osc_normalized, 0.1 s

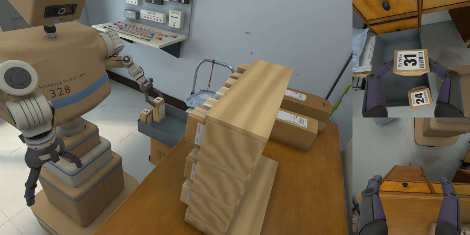R 349 -280 406, 0 0 -100, 0 100 0, 126, tips 0 -74 146, 0 74 147. L 181 480 233, 75 1 -66, -8 -99 -9, 61, tips 0 39 146, 0 -39 146. Base. Camera 787 -456 915, -36 73 -58, 86 50 8

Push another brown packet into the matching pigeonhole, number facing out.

[0.000, 0.000, 0.000, 0.000, 0.000, 0.000, -1.00, 0.000, 0.000, 0.000, 0.000, 0.000, 0.000, 0.057, -0.002, 0.029, 0.060, -0.045, -0.080, 0.26, 0.000, 0.000, 0.000, 0.000, 0.000, 0.000, 0.000, 0.000, 0.000]
